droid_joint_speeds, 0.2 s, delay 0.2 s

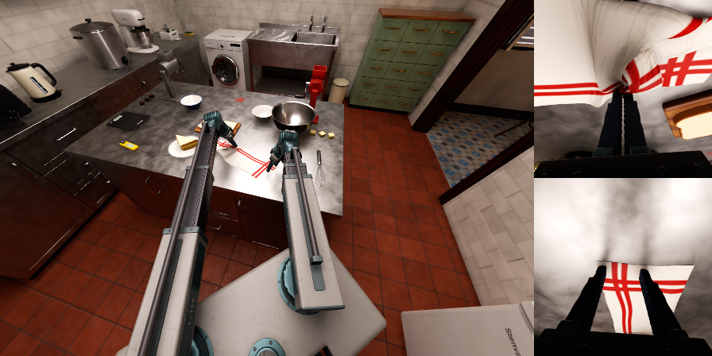R joints 27 34 41 14 -76 -44, 551 -366 17, 32 9 -94, -26 97 1, 47. L joints -26 191 194 16 -71 -42, 798 -264 24, 17 -37 -91, 91 42 1, 3. Torso joints 653. Camera 28 -39 698, 54 -31 -78, -49 -87 0

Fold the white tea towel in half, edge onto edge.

[-0.03, 0.004, 0.004, -0.06, -0.03, 0.05, 0.42, 0.00, 0.001, 0.001, 0.00, 0.00, 0.00, 0.93, 0.000]
